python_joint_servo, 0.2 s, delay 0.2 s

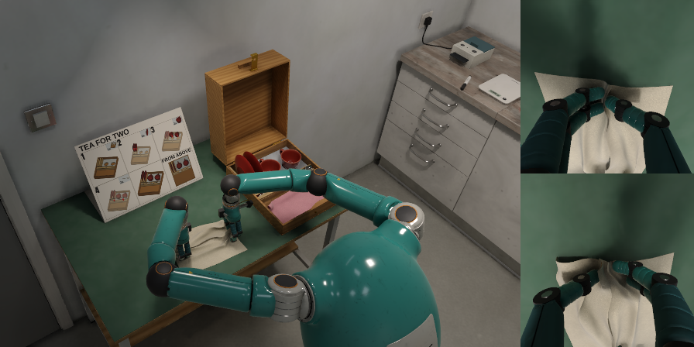R joints 111 13 -67 58 81 -93 -106, 526 121 15, -3 1 -100, -99 10 3, 23, tips 0 -16 141, 12 15 143, -12 33 145. L joints 97 77 -73 94 -87 82 33, 540 315 14, -2 0 -100, 99 -12 -2, 0, tips 0 5 141, 12 -11 144, -12 -10 144. Torso joints 380. Base. Camera -436 742 1446, 57 -43 -70, -57 -82 5
right.servo_j([1.933, 0.219, -1.168, 1.019, 1.407, -1.617, -1.849])
right.gripper.move(0.023)
right.move_thumb(0.000, -0.016, 0.141)
right.move_index(0.012, 0.015, 0.143)
right.move_middle(-0.012, 0.033, 0.145)
left.servo_j([1.699, 1.345, -1.278, 1.639, -1.512, 1.436, 0.573])
left.gripper.move(0.000)
left.move_thumb(0.000, 0.005, 0.141)
left.move_index(0.012, -0.011, 0.144)
left.move_middle(-0.012, -0.010, 0.144)
torso.move(0.380)
base.move(0.000, 0.000, 0.000)

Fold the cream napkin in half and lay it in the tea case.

right.servo_j([1.973, 0.222, -1.149, 1.003, 1.414, -1.652, -1.854])
right.gripper.move(0.042)
right.move_thumb(0.000, -0.033, 0.145)
right.move_index(0.012, 0.031, 0.147)
right.move_middle(-0.012, 0.033, 0.146)
left.servo_j([1.692, 1.340, -1.282, 1.632, -1.519, 1.424, 0.568])
left.move_thumb(0.000, -0.011, 0.132)
left.move_index(0.012, 0.006, 0.137)
left.move_middle(-0.012, 0.006, 0.138)
